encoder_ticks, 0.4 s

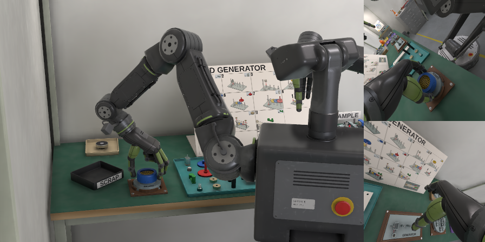R joints 114 10 -81 90 -103 96 -102, 478 46 996, 0 0 -100, 100 0 0, 96, tips 15 -12 123, 21 106 124, 4 106 125, -13 107 122, -28 104 102. L joints 143 23 122 99 37 82 9, 264 470 824, 1 0 -100, -4 100 0, 62, tips 15 -8 125, 24 -85 125, 7 -84 125, -10 -41 65, -21 -39 59. Torso joints 231. Base. Camera -1287 89 1571, 92 16 -34, 17 -98 -1
3348,2157,1123,3067,881,3144,892,96,15,-12,123,21,106,124,4,106,125,-13,107,122,-28,104,102,3676,2307,3441,3179,2466,2984,2153,62,15,-8,125,24,-85,125,7,-84,125,-10,-41,65,-21,-39,59,231,0,0,2048

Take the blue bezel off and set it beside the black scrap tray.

3348,2157,1123,3068,881,3144,893,96,15,-12,123,21,106,124,4,106,125,-13,107,122,-28,104,102,3630,2241,3557,3143,2209,2980,1862,61,15,-8,125,24,-85,125,7,-85,125,-10,-41,65,-21,-39,59,232,0,0,2048
